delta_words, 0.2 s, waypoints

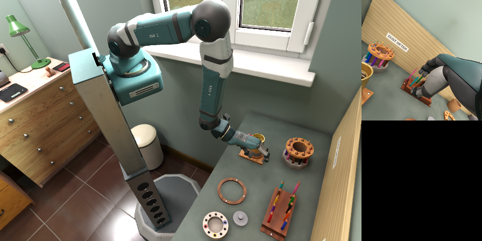R 203 687 476, 39 91 -16, 74 -41 -53, 45, tips 15 17 125, 21 76 126, 4 76 125. Base. Camera 850, -9 69 72, 99 13 0

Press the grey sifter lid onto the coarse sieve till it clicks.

R left 23 down 6 near 46 tipaway 3 cw 7 tipleft 1 close 10t500506499i500497500m500499500 B501500500
